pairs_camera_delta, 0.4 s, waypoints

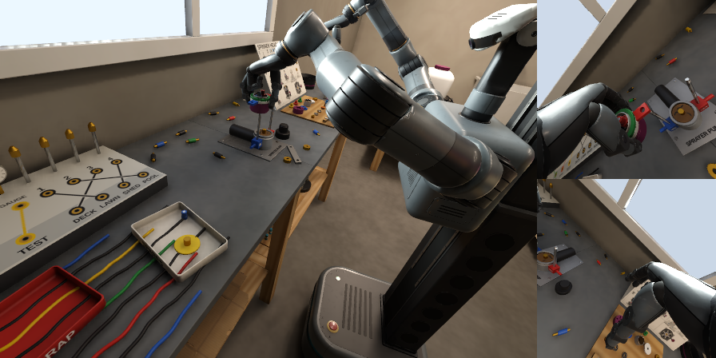R 204 -470 980, -13 81 57, -94 -28 18, 96, tips 17 -13 122, 29 106 123, 6 107 125, -18 107 121. L -27 -230 761, -19 87 46, 89 35 -30, 50, tips 17 -8 124, 26 -74 125, 6 -75 125, -13 -42 56. Base. Camera 442, 13 -81 -57

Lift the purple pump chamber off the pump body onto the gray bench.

R: position x=+0 y=+0 z=+0 rotation rx=+0.1 ry=+0.0 rz=+0.0 thumb thumb_x=+0 thumb_y=+0 thumb_z=+0 | L: position x=-32 y=+114 z=+3 rotation rx=-0.2 ry=+0.0 rz=-0.2 grip=-15 thumb thumb_x=+1 thumb_y=-20 thumb_z=-2 index index_x=-1 index_y=+12 index_z=-2 middle middle_x=+0 middle_y=+10 middle_z=-2 ring ring_x=+0 ring_y=+0 ring_z=+1 | base forward=+0 left=+0 turn_left=+0.0
